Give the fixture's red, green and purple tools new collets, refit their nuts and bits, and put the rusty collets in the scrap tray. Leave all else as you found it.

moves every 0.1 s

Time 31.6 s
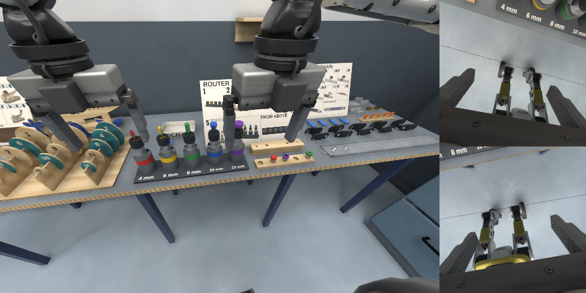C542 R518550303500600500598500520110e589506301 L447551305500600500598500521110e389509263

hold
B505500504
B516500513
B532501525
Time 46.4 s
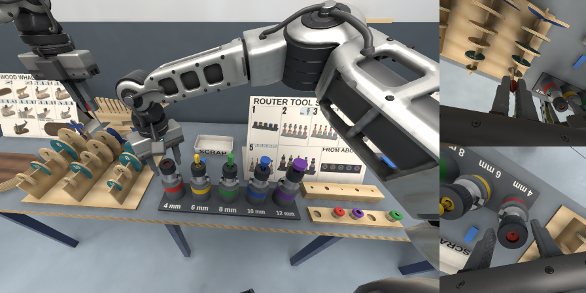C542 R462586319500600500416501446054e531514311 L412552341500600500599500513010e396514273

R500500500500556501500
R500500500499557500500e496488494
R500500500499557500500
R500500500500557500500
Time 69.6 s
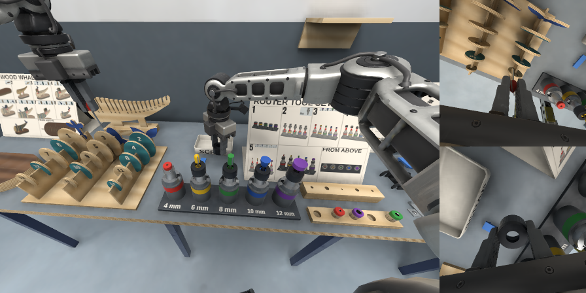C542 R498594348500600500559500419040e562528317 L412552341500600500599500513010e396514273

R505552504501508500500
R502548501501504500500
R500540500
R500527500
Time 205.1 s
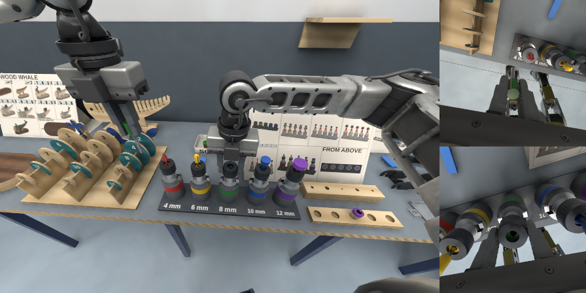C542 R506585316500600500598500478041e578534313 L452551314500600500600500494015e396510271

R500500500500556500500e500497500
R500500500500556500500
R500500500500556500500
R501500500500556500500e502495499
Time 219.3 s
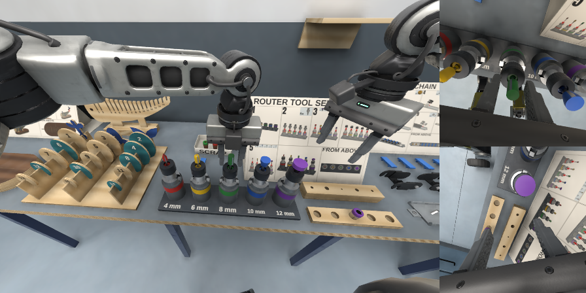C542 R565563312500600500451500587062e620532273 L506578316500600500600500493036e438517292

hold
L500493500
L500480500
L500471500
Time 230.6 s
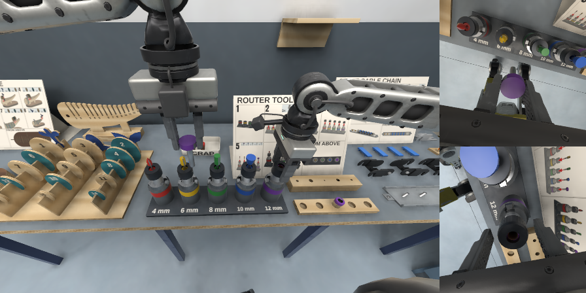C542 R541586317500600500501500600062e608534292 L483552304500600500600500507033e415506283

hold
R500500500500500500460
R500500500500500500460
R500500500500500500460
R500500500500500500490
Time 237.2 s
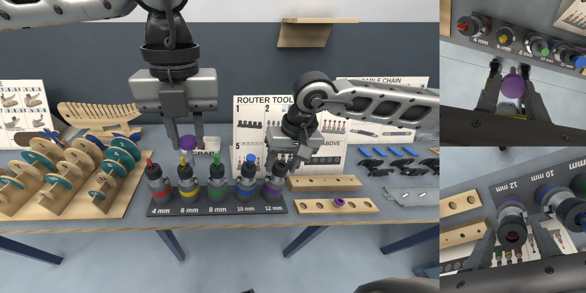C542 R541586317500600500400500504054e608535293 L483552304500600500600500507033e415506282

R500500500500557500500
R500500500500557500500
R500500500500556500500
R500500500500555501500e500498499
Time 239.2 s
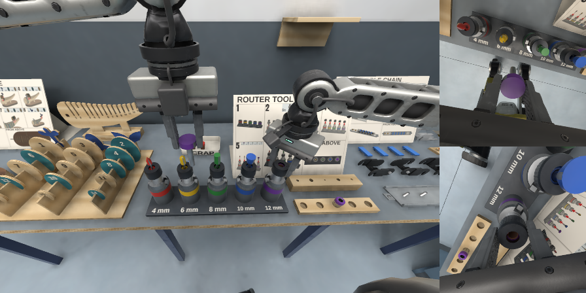C542 R541585317500600500420500560040e608534292 L483551304500600500600500507033e415505282

R500500500501444500500
R500500500501444500500
R500500500501445500500e501498499
R500500500501444500500
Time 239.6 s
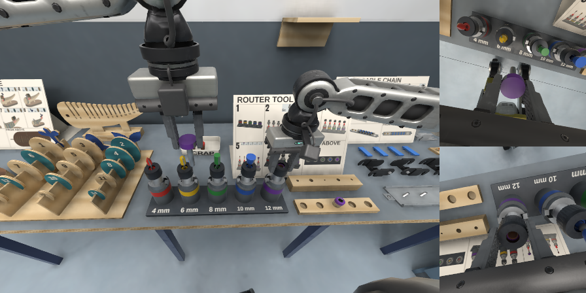C542 R541586317500600500401500483040e608534292 L483552304500600500600500507033e415505282

R500500500501444500500
R500500500500444500500
R500500500500444500500
R500500500501444500500e499499500
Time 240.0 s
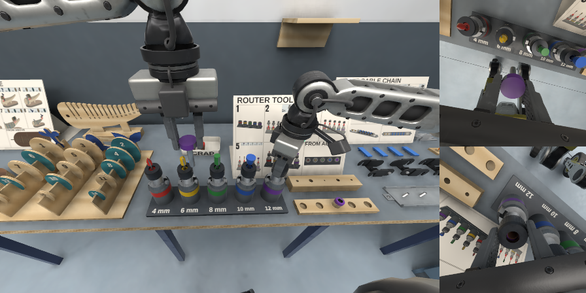C542 R541586317500600499446500416040e608535292 L483552304500600500600500507033e415506282

R499500500501444500500
R499500500501444500500
R500500500500444500500
R500500500500444500500
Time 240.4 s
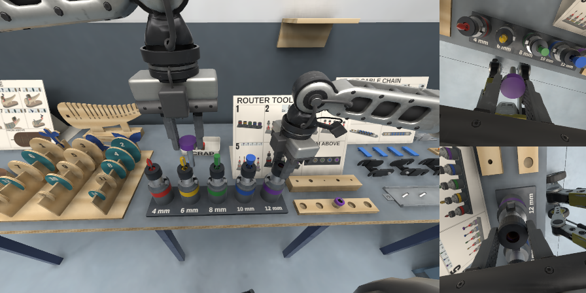C542 R541586317500600500524500403040e608536293 L483552304500600500600500507033e415506282

R500500500500444500500e501499499
R499500500501444500500
R499500500500445500500
R500500500500444500500
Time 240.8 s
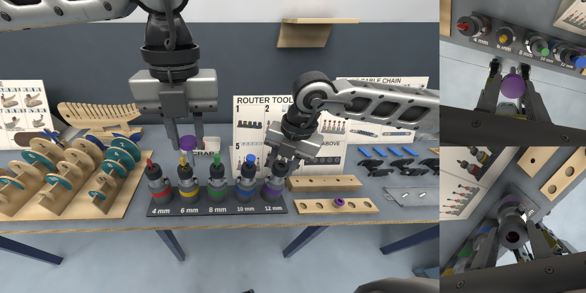C542 R541586317501600500582499443040e608536293 L483552304500600500600500507033e415506282

R500500500500444501500e501499498
R500500500500444500500
R500500500500444500500
R500500500500444500500
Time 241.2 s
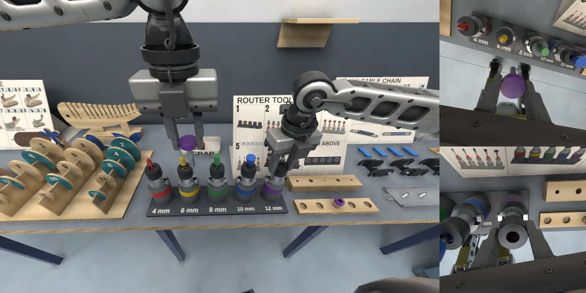C542 R541586317501600500598499521040e608536293 L483552304500600500600500507033e415506282

R500500500500444500500
R500500500500448500500e502498498
R500500500500467501500
hold
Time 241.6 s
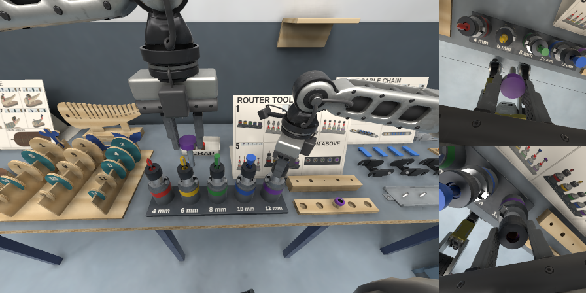C542 R541586317500600500554500584040e608535293 L483552304500600500600500507033e415506282

R500500500500498500500
hold
R500500500500500500514
hold
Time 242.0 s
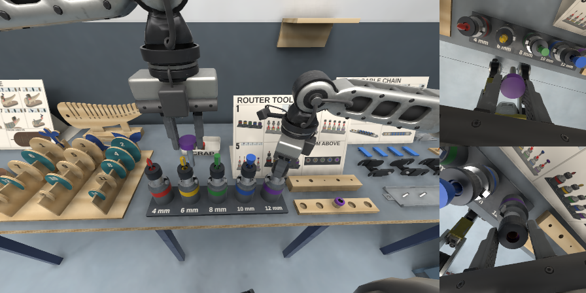C542 R541586317500600500552500585054e608535293 L483552304500600500600500507033e415506282

hold
hold
R500500500500504500500
R500500500500523500500
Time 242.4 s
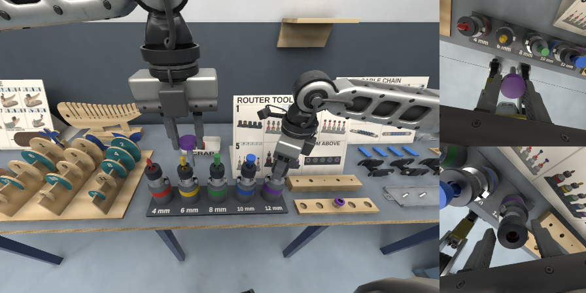C542 R541586317500600500558500582054e608535293 L483552304500600500600500507033e415506282

R500500500500544500500
R500500500500555500500
R500500500500557501500
R500500500500557501500e501496498
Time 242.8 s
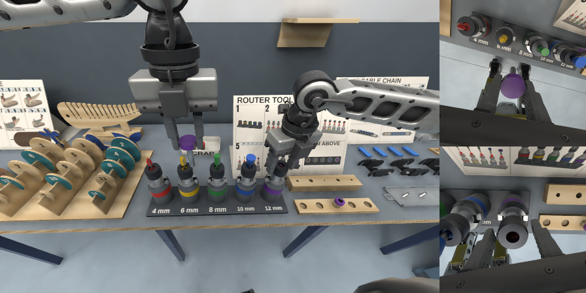C542 R541586317500600500599500517054e608536293 L483552304500600500600500507033e415506282

R500500499500557500500
R500499500500557500500
R500500500500557500500
R500500500500557500500
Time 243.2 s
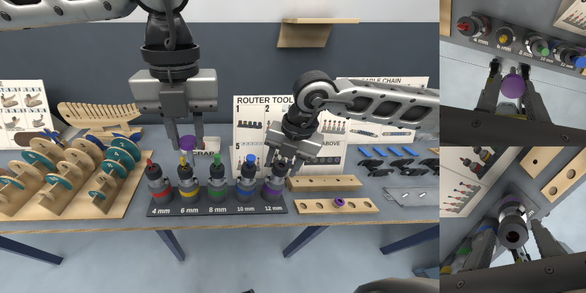C542 R541586317500600500584500446054e608535292 L483552304500600500600500507033e415506282

R500500499500557500500
R500500500500557501500
R500500500500557501500e500497499
R500500500500557500500
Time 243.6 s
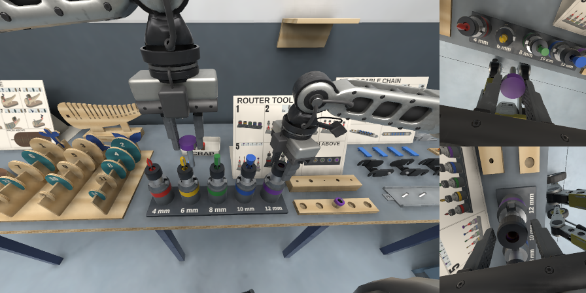C542 R541586317500600500506500400054e608536292 L483552304500600500600500507033e415506282

R500500500500556500500
R500501500500556500500
R500500500500557500500
R500499500500557501500e500497499
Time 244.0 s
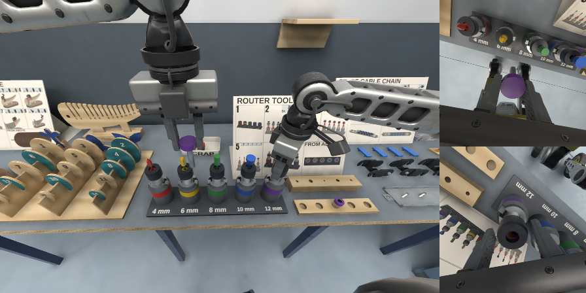C542 R541586317500600500430500428054e608536293 L483553304500600500600500507033e415506282

R500500500500557501500
R500500500500557500500
R500500500500557500500
R500500500500557500500e499498500
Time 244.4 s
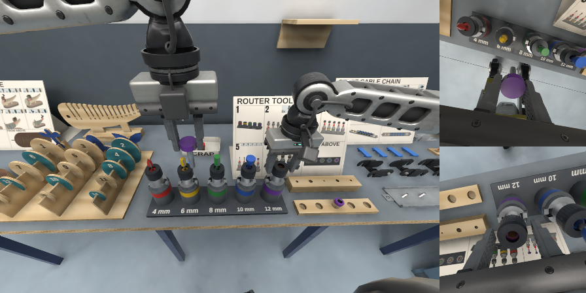C542 R541586317500600500400500504054e608536292 L483553304500600500600500507033e415506282

R500500500500557500500
R500499500500557500500
R500500500500557501500
R500501500500557501500e500496499
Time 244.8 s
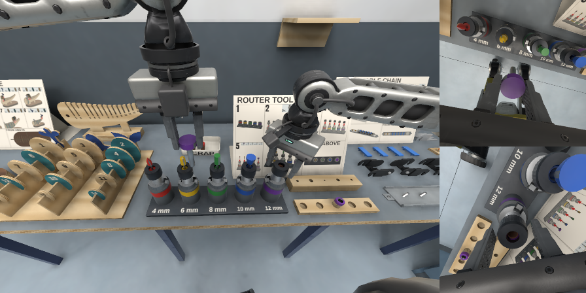C542 R541585317500600500428500570054e608534292 L483552304500600500600500507033e415505282

R500500500499556500500
R500499500499550500500
R500500500500541500500
R500500500500525500500
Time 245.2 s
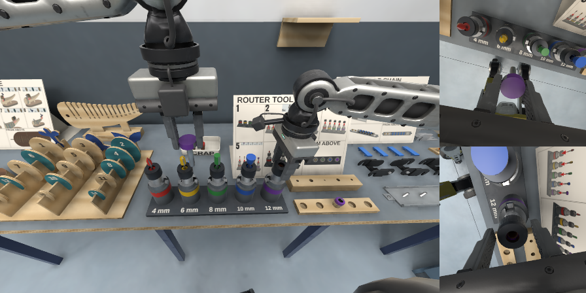C542 R541585317500600500498500600054e608533292 L483552304500600500600500507033e415505282

hold
hold
R500500500500499500460
R500500500500500500460
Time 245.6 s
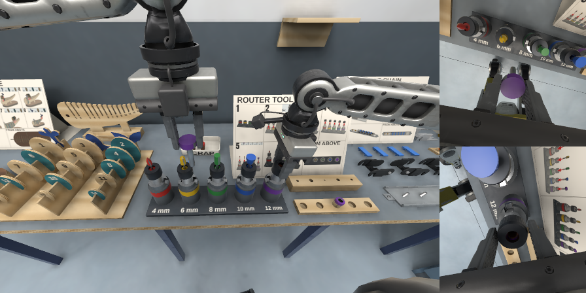C542 R541585317500600500501500600041e608533292 L483552304500600500600500507033e415505282

R500500500500500500460
R500500500500500500490
R500500500500496500490
R500500500500477500490
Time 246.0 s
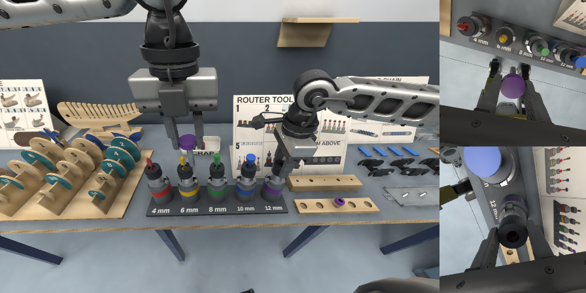C542 R541585317500600500495500600041e608533292 L483552304500600500600500507033e415505282

R500500500500457500500
R500500500500446500500
R500500500500444500500e500500500
R500500500501444500500
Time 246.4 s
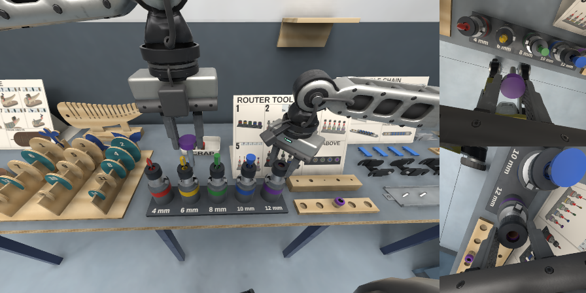C542 R541585317500600500427500568041e608534293 L483552304500600500600500507033e415506282

R500500500501444500500
R500500500500444500500
R500500500500444500500e499497500
R500500500501445500500
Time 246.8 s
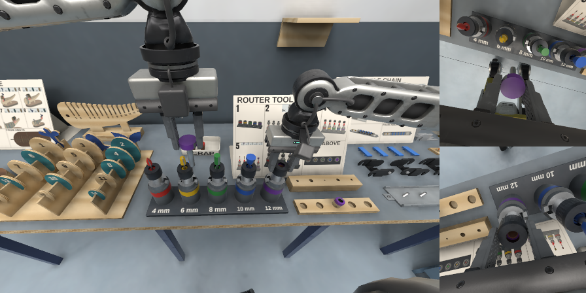C542 R541585317500600500400500493041e608534293 L483552304500600500600500507033e415505282

R500500500501445500500
R500500500500444500500
R500500500500444500500
R500500500500444500500
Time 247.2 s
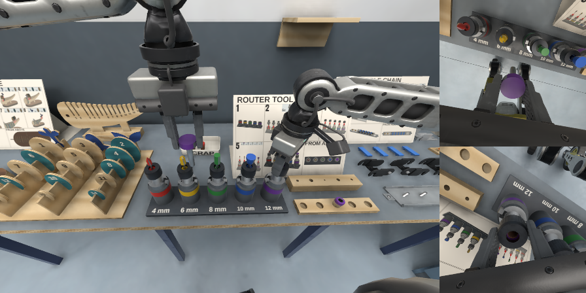C542 R541585317500600500437500422041e608534292 L483552304500600500600500507033e415505282

R500500500500444500500e500500500
R500500500500444500500
R500500500500444500500
R500500500500444500500
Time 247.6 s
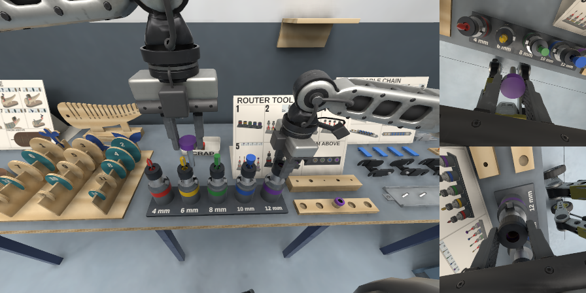C542 R541585317500600500514500401041e608535293 L483552304500600500600500507033e415506282

R500500500501444500500e500497499
R500500500501444500500
R500500500501444500500
R500500500500444500500
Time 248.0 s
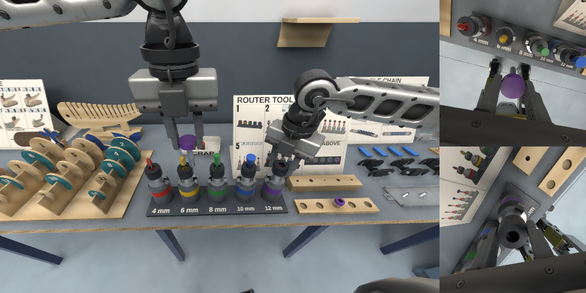C542 R541585317500600500582500443041e608535292 L483552304500600500600500507033e415506282

R500500500500444500500
R500500500501444500500
R500500500501444500500e499499500
R500500500500444500500
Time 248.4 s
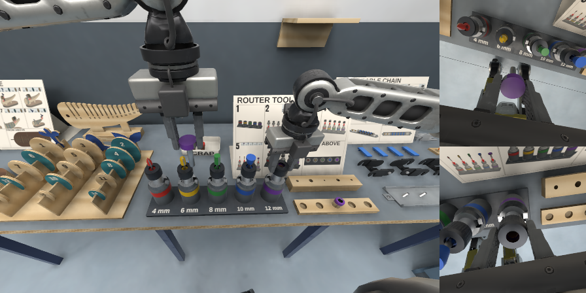C542 R541585317500600500598500521041e608536293 L483552304500600500600500507033e415506282

R500500500500444500500
R500500500500444500500
R500500500500448500500
R500500500500467500500
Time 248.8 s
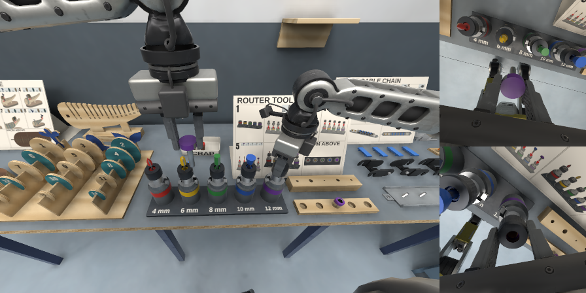C542 R541585317500600500556500583041e608536293 L483552304500600500600500507033e415506282

hold
hold
R500500500500500500500
R500500500500500500513
hold
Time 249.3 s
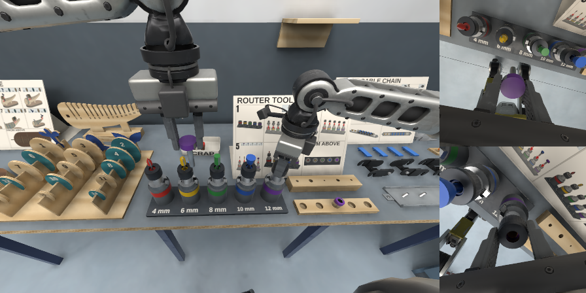C542 R541585317500600500553500585046e608537293 L483552304500600500600500507033e415506282

hold
hold
R500500500500504500500e500497499
R500500500500523500500e501495499
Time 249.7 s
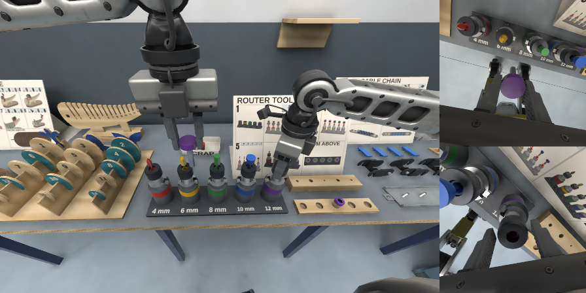C542 R541585317500600500554500584054e608536293 L483552304500600500600500507033e415506282

R500500500500544500500
R500500500500555500500
R500500500500557500500
R500500500500557501500
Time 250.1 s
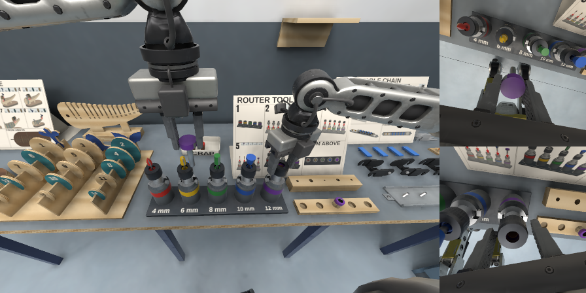C542 R541585317500600500596500527054e608535293 L483552304500600500600500507033e415506282

R500500499500557501500
R500500499500557500500e499496500
R500500500500557500500
R499500501500557500500
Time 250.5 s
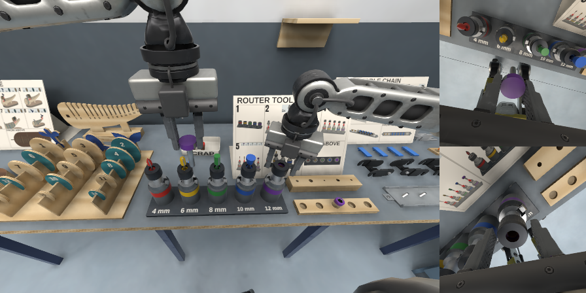C542 R541585317500600500584500446054e608535293 L483552304500600500600500507033e415506282

R500501500500557500500
R500500500500556500500
R500500499500556501500
R500500500500557501500e500498499
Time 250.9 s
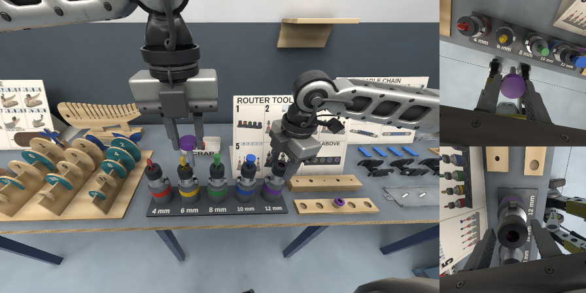C542 R541585317500600500517500402054e608536293 L483552304500600500600500507033e415506282

R500500500500557500500
R500499500500557500500
R500500500500557500500
R501500500500557500500e501498499
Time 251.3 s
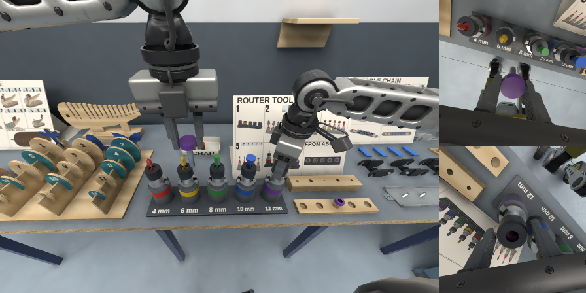C542 R541585317500600500438500421054e608535293 L483552304500600500600500507033e415506282

R500500500500557500500
R500500500500557501500
R500500500500557501500
R500500500500557500500e500498500
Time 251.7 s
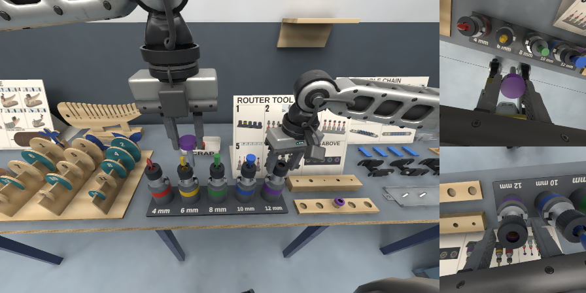C542 R541585317500600500401500483054e609535292 L483552304500600500600500507033e415506282

R500500500500557500500
R500500500500557500500
R500500500499557500500
R500500500499557500500e500495500
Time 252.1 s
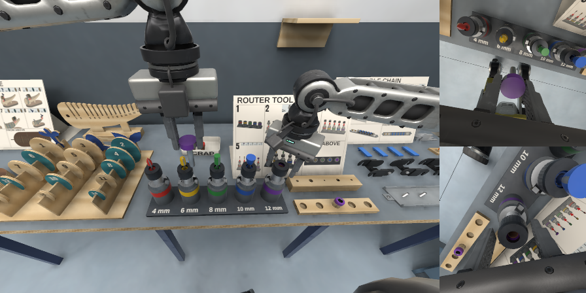C542 R541585317500600500421500562054e608535292 L483552304500600500600500507033e415506282

R500500500500556500500
R500500500500550500500
R500500500500541500500
R500500500500525500500
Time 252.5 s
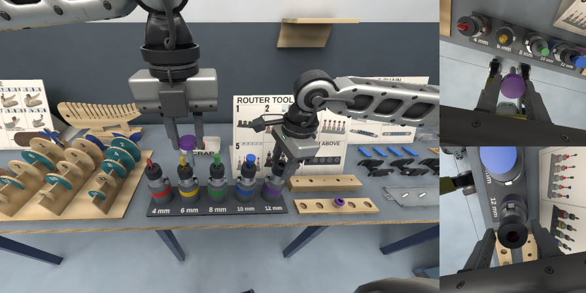C542 R541585317500600500493500600054e608533292 L483552304500600500600500507033e415506282

hold
hold
R500500500500500500460
R500500500500500500460
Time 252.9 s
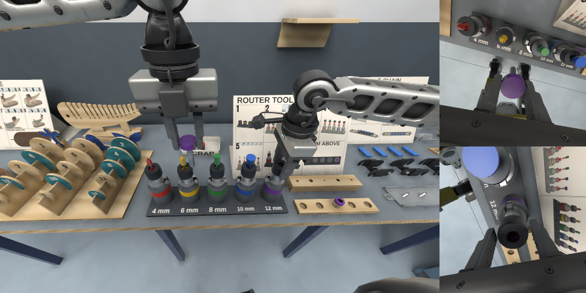C542 R541585317500600500501500600041e608533292 L483552304500600500600500507033e415506282

R500500500500499500460
hold
R500500500500496500500
R500500500500479500500
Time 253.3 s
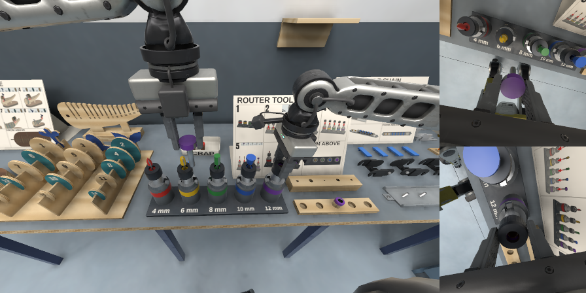C542 R541585317500600500499500600041e608534292 L483552304500600500600500507033e415506282

R500500500500459500500
R500500500500449500500
R500500500500447500500
R500500500500447500500e499497500
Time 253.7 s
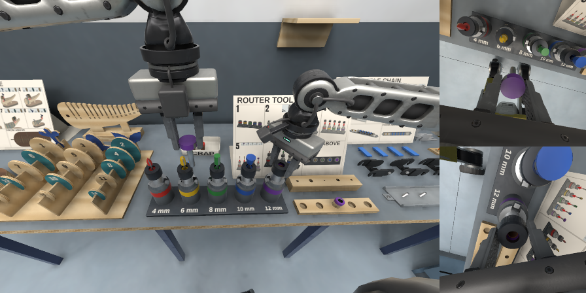C542 R541585317500600500445500583041e608534292 L483552304500600500600500507033e415506282

R500500500500446500500
R500500500500446500500
R500500500500447500500
R500500500501447500500
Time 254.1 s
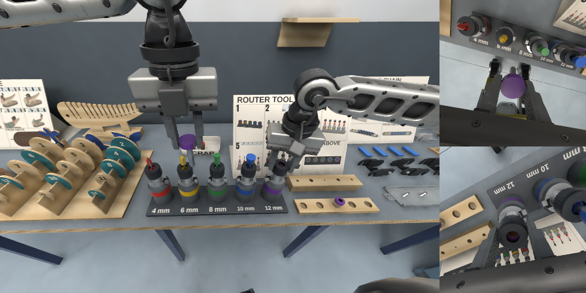C542 R541585317500600500401500510041e608534292 L483552304500600500600500507033e415505282

R500500500501447500500
R500500500500447500500e500500500
R500500500500446500500
R500500500501446500500
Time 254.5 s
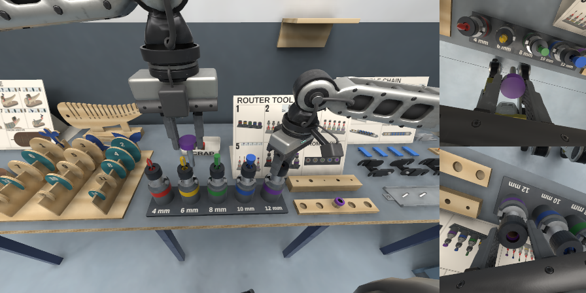C541 R541585317500600500422500437041e608535292 L483552304500600500600500507033e415506282

R500500500500447500500
R500500500500447500500e499497500
R500500500501447500500
R500500500501446500500
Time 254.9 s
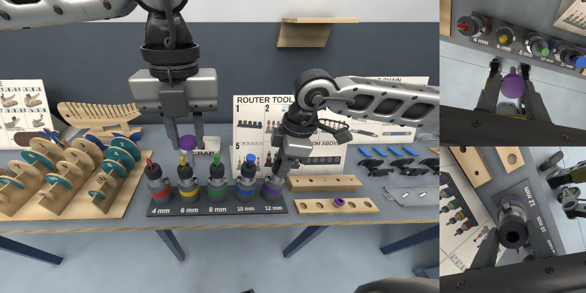C542 R541585317500600500489500401041e608534292 L483552304500600500600500507033e415506282

R500500500500446500500
R500500500500447500500
R500500500501447500500
R500500500501447500500
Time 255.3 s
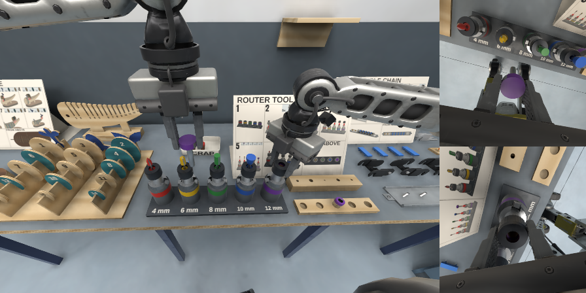C542 R541585317500600500563500422041e608535293 L483552304500600500600500507033e415505282

R500500500501447500500e499499500
R500499500500446500500
R500499500500446500500
R500498500500447500500
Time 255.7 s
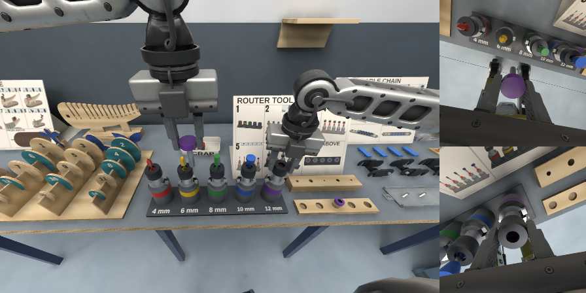C542 R541585317500600500599500489041e608536293 L483552304500600500600500507033e415506282

R500497500501447500500e500497499
R499497500501447500500
R500498500500450500500
R500499500500468500500
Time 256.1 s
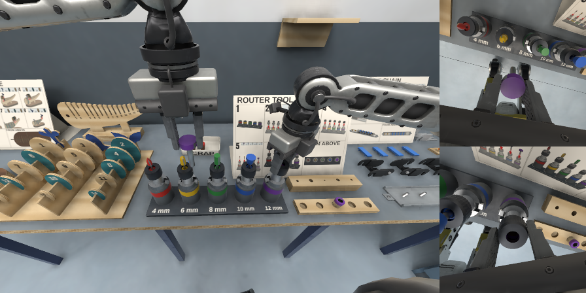C542 R541584317500600500579500561041e608535293 L483552304500600500600500507033e415506282

R500499500500488500500
hold
hold
R501488500
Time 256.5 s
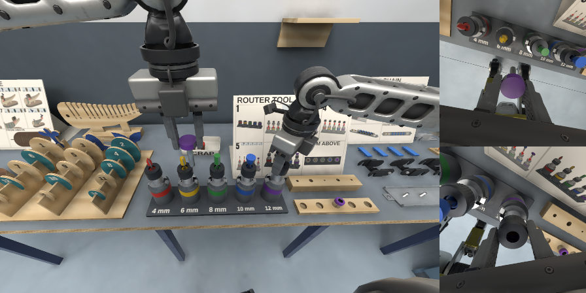C542 R541584317500600500572500569041e608535293 L483552304500600500600500507033e415506282

R503478501500502500500
R514481504500507500500
R527494508500513500500
R535504510500517500500
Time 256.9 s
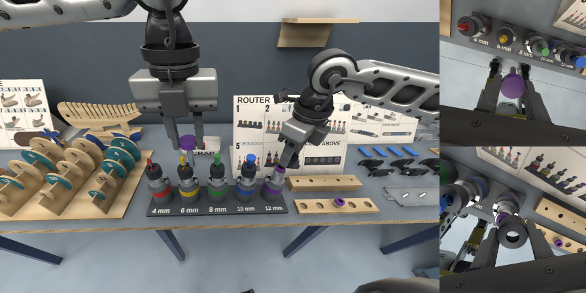C542 R547578319500600500579500562041e611534289 L483552304500600500600500507033e415506282

R536509511500518499500
R535511511500518499500
R535514511500518500500
R533523510500516500500
